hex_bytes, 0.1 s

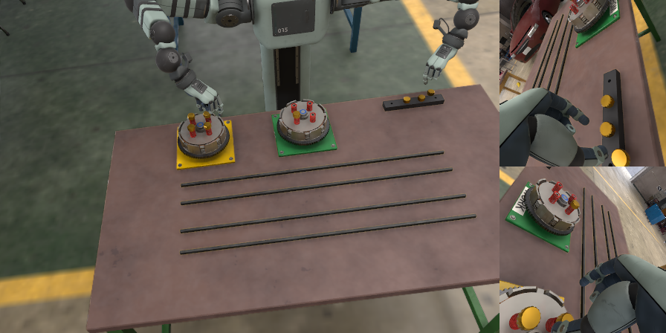R -199 893 949, 0 100 1, 91 0 -41, 35, tips 12 6 105, 12 72 106, 5 36 62, -9 34 55. L 512 959 1106, -1 100 0, 73 1 69, 20, tips 13 -17 104, 13 -62 105, 6 -37 62, -8 -34 55. Base. Camera 1052, -7 78 63, 100 9 0

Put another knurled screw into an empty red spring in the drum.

8008008008008008008F08008008008008008008008008008008008007D484986D7FC8017D8C0E800800800800800800800800800800800800800800800
